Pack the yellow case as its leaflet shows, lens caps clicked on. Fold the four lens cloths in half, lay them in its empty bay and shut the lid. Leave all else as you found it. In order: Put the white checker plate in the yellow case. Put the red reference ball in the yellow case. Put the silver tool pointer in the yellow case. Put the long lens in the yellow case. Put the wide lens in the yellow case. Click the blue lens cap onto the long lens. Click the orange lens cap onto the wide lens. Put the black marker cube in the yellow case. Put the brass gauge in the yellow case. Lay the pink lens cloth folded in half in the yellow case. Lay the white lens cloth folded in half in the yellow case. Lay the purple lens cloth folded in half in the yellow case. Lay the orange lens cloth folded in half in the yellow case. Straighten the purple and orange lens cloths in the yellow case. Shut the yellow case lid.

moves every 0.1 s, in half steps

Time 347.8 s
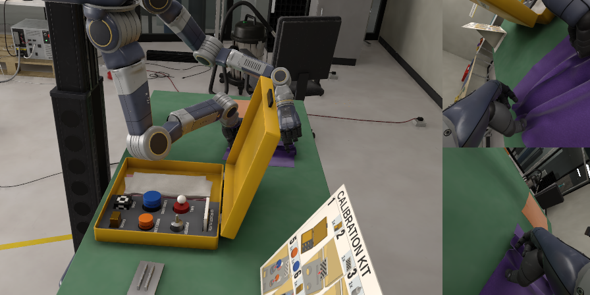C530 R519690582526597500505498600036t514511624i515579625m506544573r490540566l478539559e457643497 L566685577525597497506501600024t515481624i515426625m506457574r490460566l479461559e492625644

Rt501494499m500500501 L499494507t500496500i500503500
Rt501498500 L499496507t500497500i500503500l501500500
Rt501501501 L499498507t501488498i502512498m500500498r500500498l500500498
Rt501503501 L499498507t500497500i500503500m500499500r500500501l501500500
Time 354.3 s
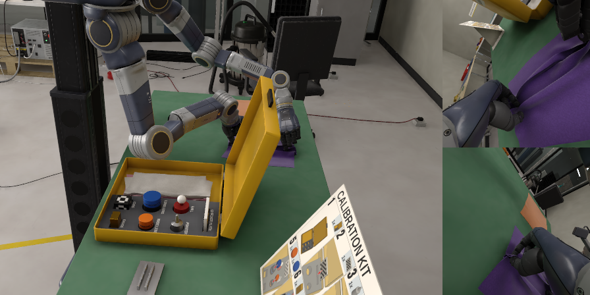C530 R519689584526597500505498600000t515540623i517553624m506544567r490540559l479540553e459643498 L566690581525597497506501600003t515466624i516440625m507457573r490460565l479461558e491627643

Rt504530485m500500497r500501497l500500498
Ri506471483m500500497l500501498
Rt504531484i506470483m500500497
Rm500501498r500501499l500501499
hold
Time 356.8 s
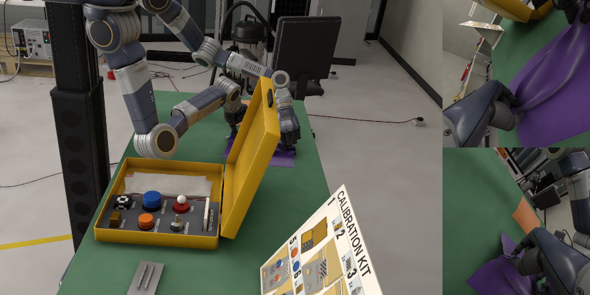C530 R520677583526597500505498600000t515539623i517552625m507545563r490543556l478541551e462642496 L566690581525597497506501600003t515466624i516440625m507457573r490460565l479461558e491627643

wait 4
Lt500502500
Lt500503501i500497501m500500501r500500501
L497498500t500506501i499494501l500500501
Lt500506501i499493501m500500501
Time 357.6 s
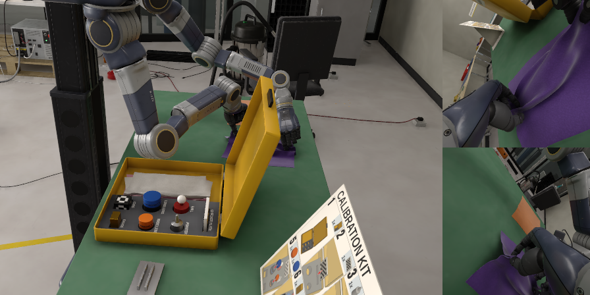C530 R520677583526597500505498600000t515539623i517552625m507545563r490543556l478541551e462641496 L566690581525597497506501600006t515469624i516438626m507457573r490460565l479461559e491627643

L499498499t500505500i499494500
Lt500504500i499496499
Lt500504500
Lt500502500i500499500
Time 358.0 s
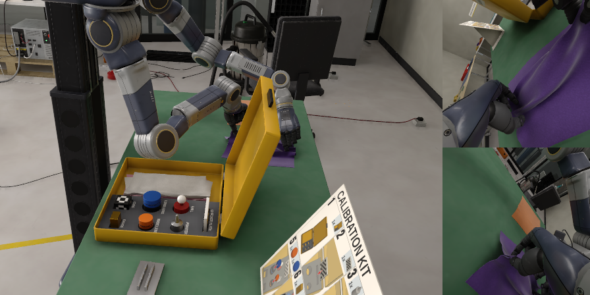C530 R520677583526597500505498600000t515539623i517552625m507545563r490543556l478541551e462641496 L566690581525597497506501600014t515474624i515433625m507457574r490460566l479461559e491627643

Lt500502500
L497496500t500501500
L497492500
L499486499
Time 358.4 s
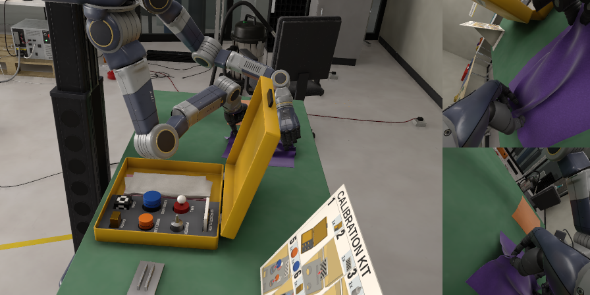C530 R520677583526597500505498600000t515539623i517552625m507545563r490543556l478541551e462641496 L566689581525597497506501600016t515475624i515432625m507457574r490460566l479461559e491627643

L499482499i500499500
L497480500
L496478499t500501500i500499500
L496476493e505492510
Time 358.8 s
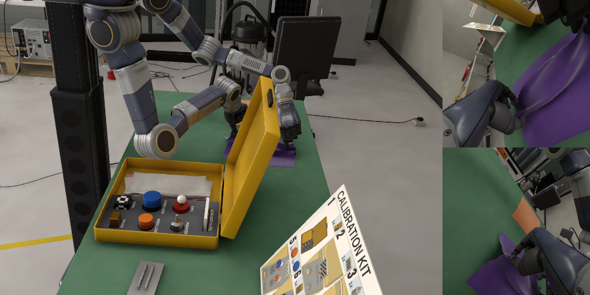C530 R520677583526597500505498600000t515539623i517552625m507545563r490543556l478541551e462641496 L566685581525597497506501600016t515475624i515431625m507457574r490460566l479461559e491626645

L493476490i500499500e506492508
L491480489e503494503
L493484487
L494490492
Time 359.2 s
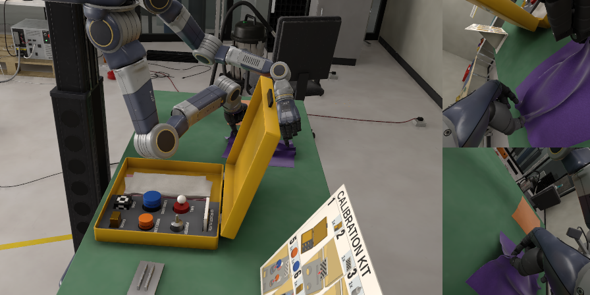C530 R520677583526597500505498600000t515539623i517552625m507545563r490543556l478541551e462641496 L565681579525597497506501600017t515476624i515431625m507457574r490460566l479461559e492625646

L494494495
hold
hold
R499496499
R499494499
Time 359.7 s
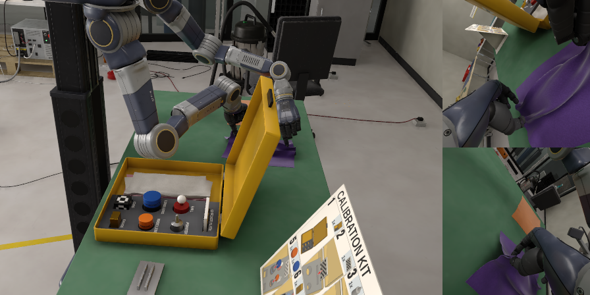C530 R520677583526597500505498600000t515539623i517552625m507545563r490543556l478541551e462641496 L565681579525597497506501600017t515476624i515431625m507457574r490460566l479461559e491625646

R500488500
R500482500
R500476497
R500474497
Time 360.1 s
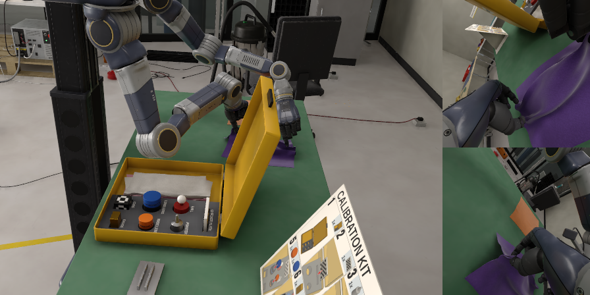C530 R521673583526597500505498600000t515539623i517552625m507545563r490543556l478541551e464641496 L565681579525597497506501600017t515476624i515431625m507457574r490460566l479461559e491625646

R500474497
R500474497e521490492
R501476499e521490492
R501480499 L499498499
